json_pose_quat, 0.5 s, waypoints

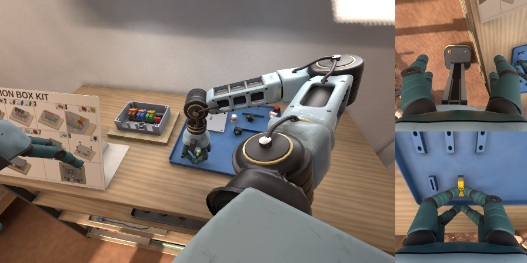R 289 -389 39, -1 5 -100, -96 -29 0, 2, tips 18 -9 130, 19 9 131, -19 5 130, -19 -5 130. L 409 -53 266, 0 0 -100, 0 -100 0, 112, tips 19 66 131, 19 -66 131, -19 -66 131, -19 66 131. Base. Head -59 45. Camera 94 -72 542, 36 -60 -71, -86 -51 0
{"right": {"position": [0.289, -0.389, 0.039], "rotation": [0.015, -0.803, 0.596, 0.020], "gripper": 0.002, "thumb": [0.018, -0.009, 0.130], "index": [0.019, 0.009, 0.131], "middle": [-0.019, 0.005, 0.130], "ring": [-0.019, -0.005, 0.130]}, "left": {"position": [0.409, -0.053, 0.266], "rotation": [0.001, -1.000, 0.000, 0.001], "gripper": 0.112, "thumb": [0.019, 0.066, 0.131], "index": [0.019, -0.066, 0.131], "middle": [-0.019, -0.066, 0.131], "ring": [-0.019, 0.066, 0.131]}, "base": [0.000, 0.000, 0.000], "head": [-1.031, 0.786]}

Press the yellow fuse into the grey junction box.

{"right": {"position": [0.289, -0.389, 0.040], "gripper": 0.000, "thumb": [0.018, 0.022, 0.109], "index": [0.019, -0.035, 0.093], "middle": [-0.019, -0.034, 0.094], "ring": [-0.019, 0.034, 0.094]}}
